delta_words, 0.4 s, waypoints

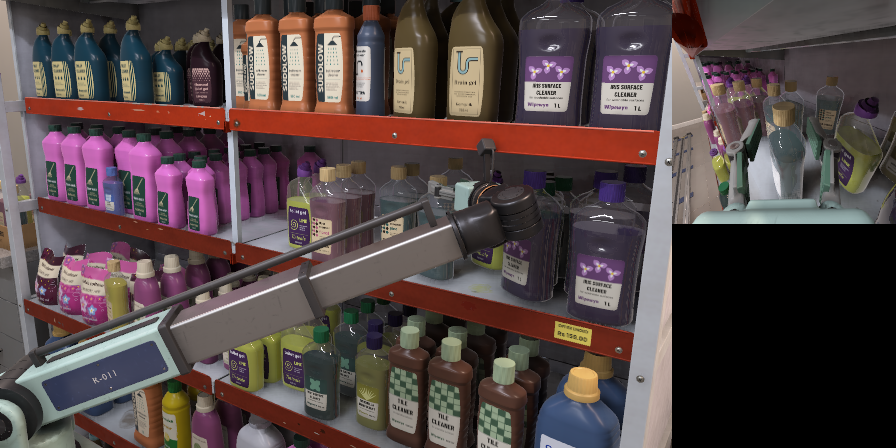R 219 231 1172, -30 0 95, 95 0 30, 57. Base. Camera 1530, 0 25 97, 100 0 0

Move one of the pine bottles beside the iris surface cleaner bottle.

R left 17 away 53 tipaway 0 B500500500
